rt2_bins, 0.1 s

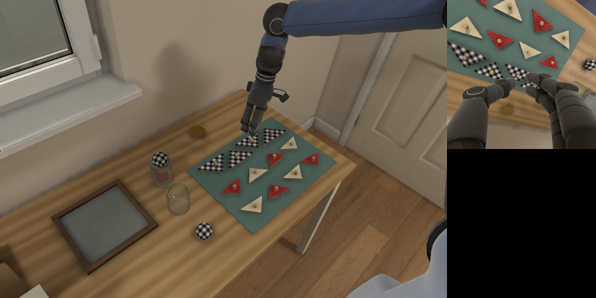R 528 -693 941, 3 13 -99, 0 99 13, 18, tips 0 -21 176, 15 19 178, -15 19 178. Camera 266 100 1691, 29 -63 -72, -88 -47 6

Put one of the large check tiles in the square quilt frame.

0 131 130 125 127 129 131 225 128 128 128 128 128 128 128 128 128
